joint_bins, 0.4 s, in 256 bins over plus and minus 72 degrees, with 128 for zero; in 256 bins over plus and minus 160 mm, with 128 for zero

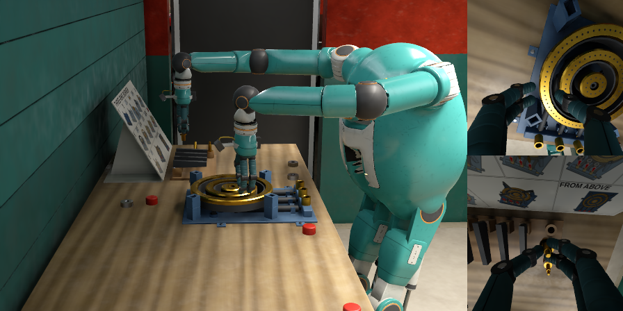R joints 77 64 -57 60 85 -93 114, 565 -430 119, 0 0 -100, -21 -98 0, 1, tips 0 -10 145, 12 10 147, -12 5 145. L joints 89 46 -73 71 -87 84 -52, 571 162 101, 1 -8 -100, -9 -99 8, 29, tips 0 24 146, 12 -23 147, -12 -23 146. Torso joints 481. Base. Camera 1129 1587 628, -34 -90 -28, -94 35 0

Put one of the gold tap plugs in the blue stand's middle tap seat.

126 130 132 161 130 124 135 0 128 128 128 128 128 128 128 128 128 128 128 128 128 128 128 128 60 128 128 128 128 128 128 128 128 128 128 128 128 128
